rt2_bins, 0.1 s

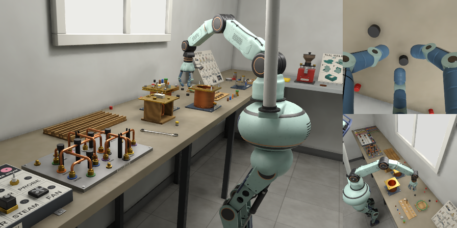R 551 -309 935, -1 0 -100, 0 100 0, 34, tips 0 -25 146, 22 13 146, -22 12 146. Base. Camera -296 1501 1306, 45 -85 -28, -88 -48 5

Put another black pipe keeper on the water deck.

0 131 116 122 128 128 128 193 128 128 128 128 128 128 128 128 128 128 128 128
